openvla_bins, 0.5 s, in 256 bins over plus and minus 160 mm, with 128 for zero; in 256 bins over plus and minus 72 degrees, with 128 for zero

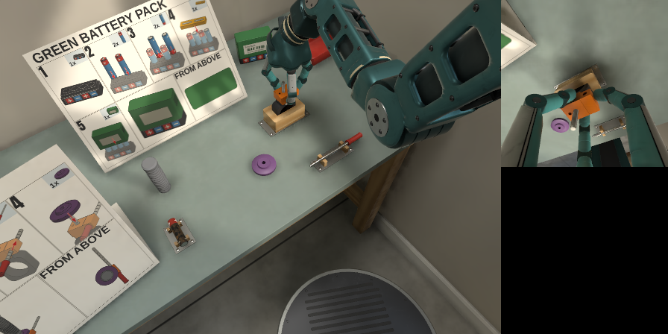R 91 -183 786, 9 55 83, 90 32 -31, 34, tips 0 -24 153, 21 12 151, -24 14 152. Base. Camera 650, -10 -55 -83

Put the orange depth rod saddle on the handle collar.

128 128 128 128 128 128 86 128 118 128 135 133 129 120 133 128 128 128 128
